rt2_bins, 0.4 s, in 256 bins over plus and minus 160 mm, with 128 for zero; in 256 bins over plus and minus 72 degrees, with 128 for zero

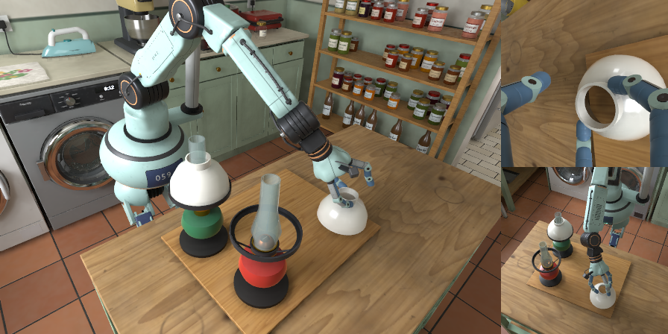R 626 249 123, 41 50 -76, -50 -57 -65, 65, tips 0 -48 147, 32 18 147, -32 17 146. Base. Camera 931 -365 633, -62 53 -58, 63 77 4

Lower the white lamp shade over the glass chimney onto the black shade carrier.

0 128 128 138 128 128 128 165 128 128 128 128 128 128 128 128 128 128 128 128
